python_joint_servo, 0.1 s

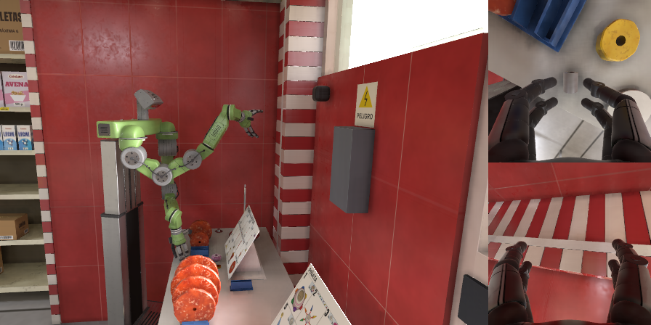R joints -19 55 50 43 72 -98 9, 647 178 773, 44 86 -26, 12 23 97, 126, tips 18 -74 147, 18 74 147, -18 74 147, -18 -74 147. L joints -62 -25 57 55 27 -109 -126, 275 -85 35, 10 11 -99, 73 -69 0, 39, tips 19 28 147, 18 -28 147, -18 -27 147, -18 28 147. Torso joints 766. Base. Camera 919 -1637 864, -18 97 -17, 98 19 1
right.servo_j([-0.340, 0.968, 0.876, 0.751, 1.252, -1.708, 0.156])
right.gripper.move(0.126)
right.move_thumb(0.018, -0.074, 0.147)
right.move_index(0.018, 0.074, 0.147)
right.move_middle(-0.018, 0.074, 0.147)
right.move_ring(-0.018, -0.074, 0.147)
left.servo_j([-1.078, -0.432, 0.991, 0.957, 0.464, -1.902, -2.204])
left.gripper.move(0.039)
left.move_thumb(0.019, 0.028, 0.147)
left.move_index(0.018, -0.028, 0.147)
left.move_middle(-0.018, -0.027, 0.147)
left.move_ring(-0.018, 0.028, 0.147)
torso.move(0.766)
base.move(0.000, 0.000, 0.000)

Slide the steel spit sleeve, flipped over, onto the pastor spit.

left.servo_j([-1.175, -0.373, 0.985, 0.881, 0.369, -1.988, -2.064])
left.gripper.move(0.040)
left.move_index(0.018, -0.027, 0.147)
